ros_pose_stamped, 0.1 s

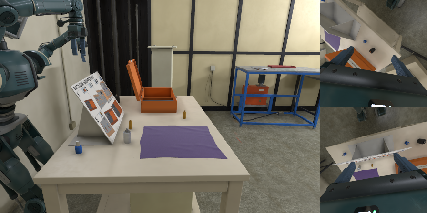R 415 -32 384, 0 0 -100, 0 100 0, 110. L 291 411 324, 28 -36 -89, -31 85 -43, 110. Base. Camera 778 -1089 441, 4 95 -31, 100 -3 1
right_pose: {position: {x: 0.4153, y: -0.0317, z: 0.3844}, orientation: {x: 0.000, y: 1.000, z: 0.001, w: 0.000}}
right_gripper: {position: 0.1100}
left_pose: {position: {x: 0.2909, y: 0.4111, z: 0.3243}, orientation: {x: -0.183, y: 0.955, z: -0.207, w: 0.106}}
left_gripper: {position: 0.1100}
base: {forward: 0.0000, left: 0.0000, turn_left: 0.000}

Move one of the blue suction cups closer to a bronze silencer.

right_pose: {position: {x: 0.4151, y: -0.0318, z: 0.3844}, orientation: {x: 0.000, y: 1.000, z: 0.000, w: 0.000}}
left_pose: {position: {x: 0.3077, y: 0.4022, z: 0.3060}, orientation: {x: -0.171, y: 0.951, z: -0.235, w: 0.109}}
